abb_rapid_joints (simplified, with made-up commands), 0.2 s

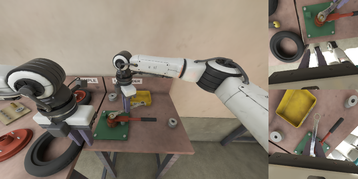R joints 96 13 -90 80 -84 93 -41, 485 -20 81, -1 0 -100, -95 -33 1, 17. L joints 109 42 -95 128 -73 88 -106, 327 139 110, 0 1 -100, -18 -98 -1, 27. Torso joints 289. Base. Camera 156 -13 453, 79 -12 -60, -15 -99 0
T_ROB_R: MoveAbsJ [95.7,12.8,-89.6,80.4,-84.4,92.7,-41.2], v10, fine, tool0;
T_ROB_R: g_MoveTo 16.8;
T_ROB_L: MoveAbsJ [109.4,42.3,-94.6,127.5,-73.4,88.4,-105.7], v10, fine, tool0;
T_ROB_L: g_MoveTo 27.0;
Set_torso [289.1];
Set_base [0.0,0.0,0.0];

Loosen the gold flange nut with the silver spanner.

T_ROB_R: MoveAbsJ [95.6,10.9,-89.5,77.0,-85.1,92.8,-51.0], v80, fine, tool0;
T_ROB_R: g_MoveTo 0.0;
T_ROB_L: MoveAbsJ [109.4,42.3,-94.6,127.5,-73.4,88.4,-105.8], v10, fine, tool0;
Set_base [0.1,0.0,0.0];
